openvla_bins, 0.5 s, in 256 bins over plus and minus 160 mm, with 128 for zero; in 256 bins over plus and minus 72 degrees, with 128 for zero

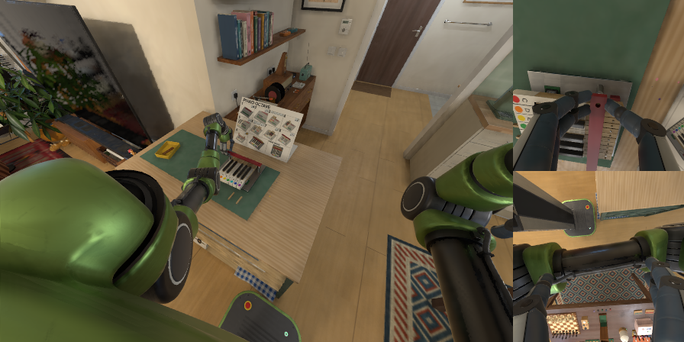R 297 128 175, 0 67 74, 50 -65 58, 126, tips 0 -75 146, 12 74 147, -12 74 147. L -165 -116 1020, 3 73 69, 48 -61 63, 16, tips 0 16 144, 12 -17 146, -12 -17 146. Base. Head 30 48. Camera 1663, 0 -67 -75

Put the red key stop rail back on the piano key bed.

128 128 128 128 128 128 255 128 128 128 128 128 128 128 128 128 129 132 132 128 130 128 2 128 128 128 128 128 128 128 128 128 128 128 128 128 128
